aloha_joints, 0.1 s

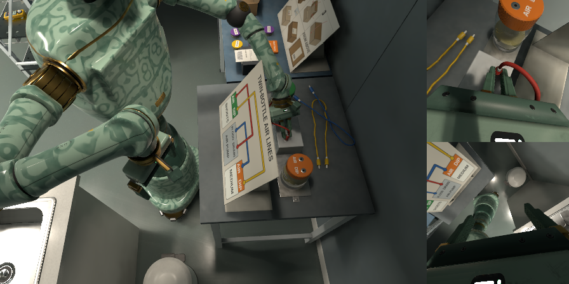R joints 129 61 -110 115 -107 117 -167, 371 -294 1321, 0 0 -100, 0 -100 0, 110. L joints 62 31 -90 62 97 -30 -15, 596 153 964, 46 -46 -76, -72 -69 -1, 13. Torso joints 512. Base. Camera 630 -444 1959, -25 39 -89, 89 45 -5
[1.077, 0.534, -1.573, 1.083, 1.685, -0.517, -0.271, 0.12, 2.260, 1.065, -1.920, 2.005, -1.873, 2.041, -2.923, 1.00, 0.512, 0.000, 0.000, 0.000]

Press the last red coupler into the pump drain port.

[1.059, 0.515, -1.561, 1.047, 1.703, -0.514, -0.310, 0.00, 2.258, 1.062, -1.920, 2.000, -1.873, 2.040, -2.925, 1.00, 0.512, 0.000, 0.000, 0.000]
